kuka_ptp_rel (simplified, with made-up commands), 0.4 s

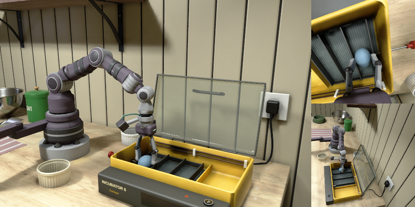R joints -8 57 -17 69 -23 52 -73, 337 8 58, 1 -1 -100, -100 0 -1, 42. Camera 740 -609 405, -50 83 -24, 86 52 0

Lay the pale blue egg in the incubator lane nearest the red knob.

PTP_REL {A1 0.00, A2 0.01, A3 -0.02, A4 0.05, A5 0.00, A6 -0.07, A7 -0.02}
GRIP(57.0)
